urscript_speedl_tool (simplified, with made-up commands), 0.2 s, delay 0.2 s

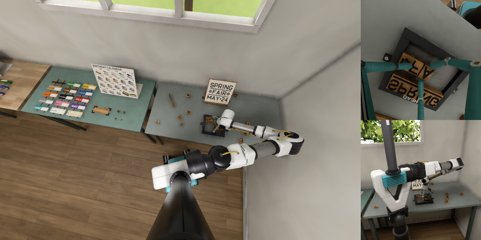R 340 1106 350, -2 100 -1, -98 -2 19, 50, tips 0 -31 174, 28 16 174, -27 15 173. Base. Camera 1122, -1 93 36, 100 1 0

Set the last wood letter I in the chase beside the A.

speedl(in_tool([0.007, 0.079, -0.060, 0.00, 0.00, 0.05]), a=5)
rq_move(171)
set_thumb([0.000, 0.000, 0.000])
set_index([0.000, 0.000, 0.000])
set_middle([0.000, 0.000, 0.000])
set_base([0.000, 0.000, 0.00])
